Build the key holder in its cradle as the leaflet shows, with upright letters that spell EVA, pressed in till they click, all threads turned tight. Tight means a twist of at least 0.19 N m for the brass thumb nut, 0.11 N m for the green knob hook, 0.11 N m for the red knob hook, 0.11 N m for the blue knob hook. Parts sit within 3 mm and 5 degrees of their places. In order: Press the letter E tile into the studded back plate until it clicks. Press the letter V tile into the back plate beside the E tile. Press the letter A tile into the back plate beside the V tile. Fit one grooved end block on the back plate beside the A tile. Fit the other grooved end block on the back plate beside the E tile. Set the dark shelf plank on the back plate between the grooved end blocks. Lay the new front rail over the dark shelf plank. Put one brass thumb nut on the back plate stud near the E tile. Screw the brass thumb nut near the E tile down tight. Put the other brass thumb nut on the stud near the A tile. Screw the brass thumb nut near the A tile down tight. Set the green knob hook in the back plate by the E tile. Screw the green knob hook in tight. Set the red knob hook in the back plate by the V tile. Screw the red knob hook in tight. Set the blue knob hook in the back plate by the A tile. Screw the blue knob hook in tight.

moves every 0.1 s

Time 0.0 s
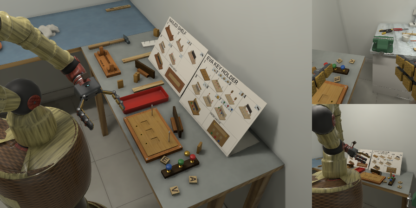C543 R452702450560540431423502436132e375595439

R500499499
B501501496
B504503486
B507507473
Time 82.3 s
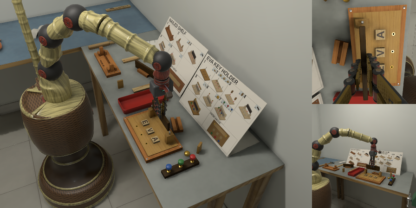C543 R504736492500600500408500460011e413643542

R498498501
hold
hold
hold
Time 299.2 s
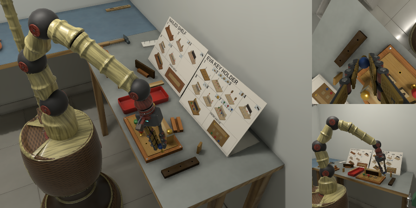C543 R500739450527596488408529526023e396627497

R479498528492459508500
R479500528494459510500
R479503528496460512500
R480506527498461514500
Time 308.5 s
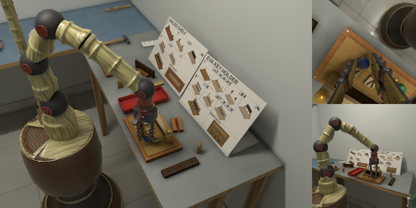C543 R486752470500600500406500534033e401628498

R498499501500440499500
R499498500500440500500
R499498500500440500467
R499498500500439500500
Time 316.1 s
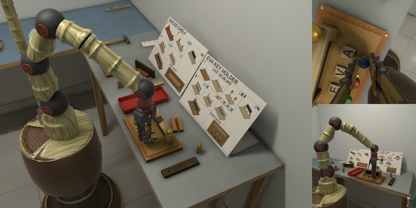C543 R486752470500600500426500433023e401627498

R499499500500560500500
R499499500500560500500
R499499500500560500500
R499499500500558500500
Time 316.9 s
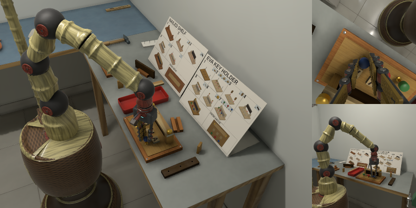C543 R486752470500600500414500551023e401627498

R498499500500520500500
R498499500500522500500
R499499500500536500500
R499499500500551501500
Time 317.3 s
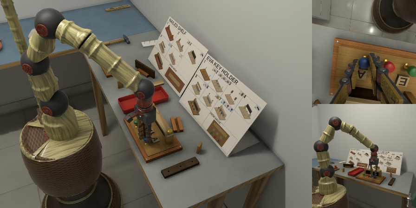C543 R486752470500600500448500585023e401627498

R498499500500558501500
R498499500500560500500
R498499501500561500500
R499499501500561500500
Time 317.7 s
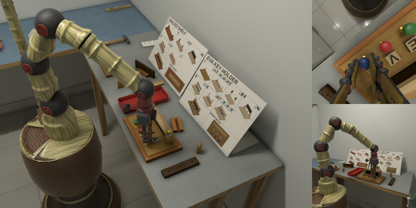C543 R486752469500600500532500595023e401627498

R499499501500560500500
R499499501500560500500
R499499501500560500500
R499499501500561500500
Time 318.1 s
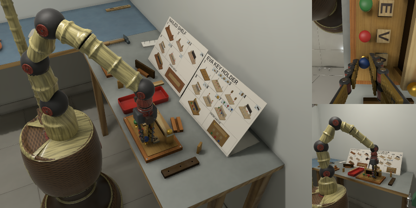C543 R486752469500600500593500537023e401627498

R499499501500561500500
R499499501500560500500
R499499501500560500500
R499499501500561500500
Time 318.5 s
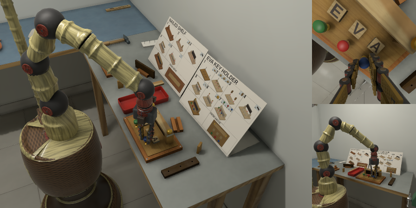C543 R486752469500600500588500452023e401627498

R499499501500561500500
R499499501500558500510
R499499500500544500500
R499499500500529500500
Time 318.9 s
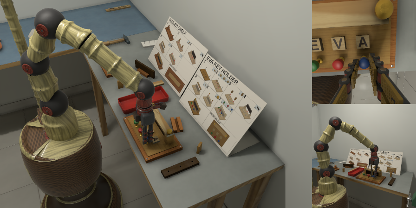C543 R486753470500600500534500406026e401627498

R499499500500522500500
R499498501500520500500
R499498501500519500500
R499498500500514500500
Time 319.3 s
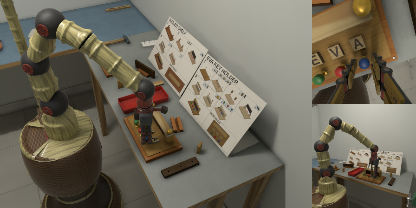C543 R486753470500600500506500400033e402627498

R499498500500488500500
R499498500500458500500
R499498500500442500500
R499498500501440500500
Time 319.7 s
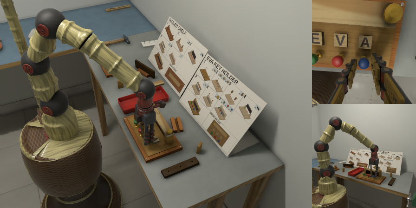C543 R486753469499600500560500420033e402627497

R499498501501440500500
R498498501500440499500
R498498500500439499500
R498498500500439500500
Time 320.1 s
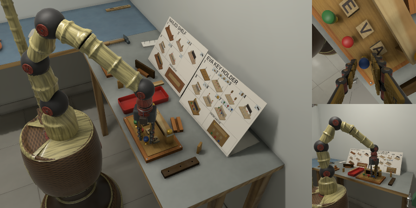C543 R486752470500600500600500495033e401627498

R499499500500440500500
R500499500500440500500
R499498500500440500500
R499498501500440500500
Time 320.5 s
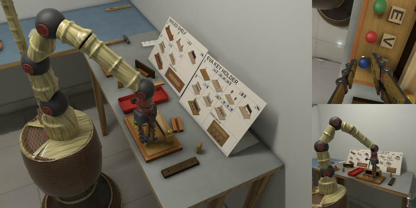C543 R486752469500600500568500573033e402627497

R498498501500440500500
R499499500500439500500
R499499500500439500500
R499499500501440500500
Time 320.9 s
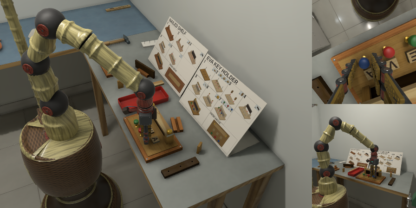C543 R486753470500600500487500599033e402627497

R499498501501440500500
R499498500500440499500
R499498500500440499500
R498498500500440500500
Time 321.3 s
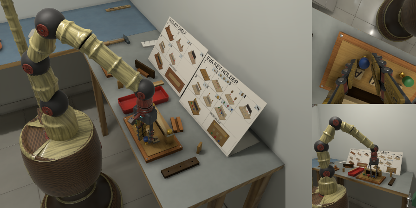C543 R486752470500600500416500554033e402627497

R499498501500439500500
R499499501500439499500
R499499500500440499500
R498498500500440500467
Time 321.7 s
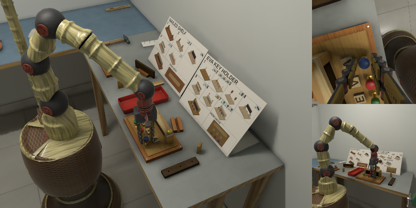C543 R486753469500600500405500470033e401627497

R498498500500440500500
R499498501500444500500
R499498501500464499500
R499498500500486499500
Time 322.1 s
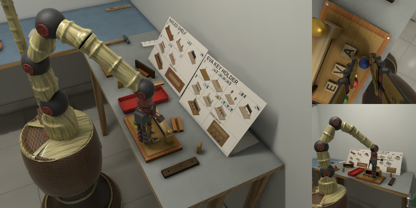C543 R486752470500600500442500419025e401627498

hold
R499499500500500500500
hold
hold
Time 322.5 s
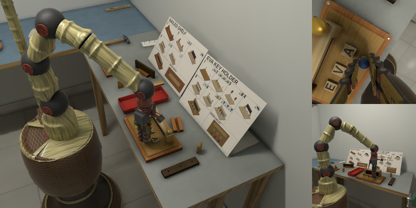C543 R486752470500600500442500418023e401627497

R499499500500524500500
R499499500500549500500
R499499500500560500500
R499499500500560500500
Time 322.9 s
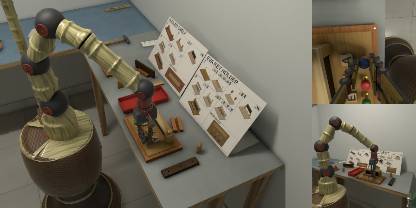C543 R486752470500600500404500471023e401627497

R499499500500560500500
R499499500500560500500
R499499500500560500500
R499499501500561500500
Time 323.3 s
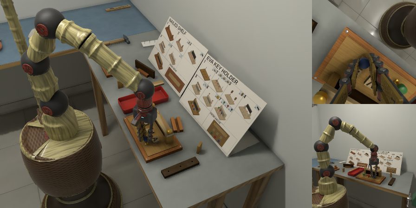C543 R486752470500600500416501555023e401627498

R499499501500561500500
R499499501500560500500
R499499500501560500500
R499499500501561500500
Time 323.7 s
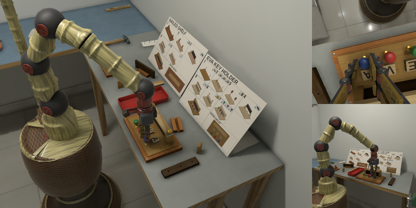C543 R486753469500600500489500599023e401627498

R499499501500561500500
R499499501500558500500
R499499500500544500500
R499499500500529500500
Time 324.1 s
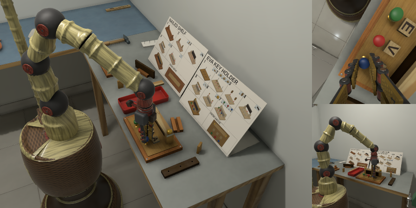C543 R486753470500600500557500582023e402627497

R499499500500521500500
R499499500500520500500
R499499500500520500500
R499499500500523500500
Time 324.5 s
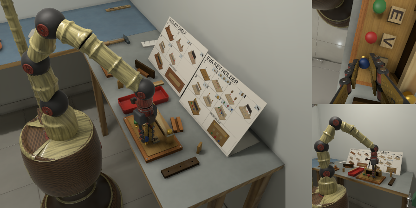C543 R486753470500600500579500561023e402627497

R499499500500536500500
R499499500500551500500
R499499500500558500500
R499499500500557500500
